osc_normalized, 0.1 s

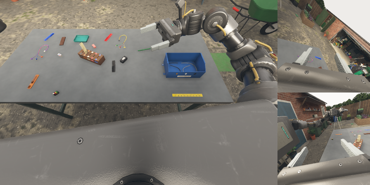R 481 -105 1171, -20 97 -11, 98 20 2, 110. L 675 570 1230, 75 64 -15, 62 -60 50, 75. Base. Camera 112 -9 1423, 44 -7 -90, -15 -99 0

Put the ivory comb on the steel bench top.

[0.000, 0.000, 0.000, 0.000, 0.000, 0.000, -1.00, 0.080, -0.117, -0.103, -0.048, 0.094, 0.022, -0.30, 0.000, 0.000, 0.000]
